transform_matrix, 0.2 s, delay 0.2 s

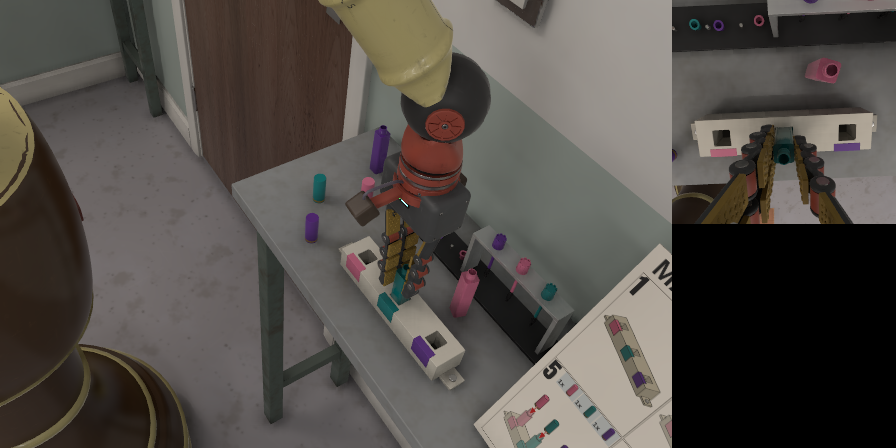R 479 -419 80, 0 -1 -100, -6 -100 1, 18. Base. Camera 92 -730 729, 43 50 -76, 81 -59 7
matrix: 0.998 -0.063 0.005 0.479 -0.063 -0.998 -0.008 -0.419 0.005 0.008 -1.000 0.080; gripper: 0.018
base: 0.000 0.000 0.000

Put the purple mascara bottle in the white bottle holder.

matrix: 0.998 -0.063 0.004 0.479 -0.063 -0.998 -0.007 -0.419 0.004 0.006 -1.000 0.080; gripper: 0.031
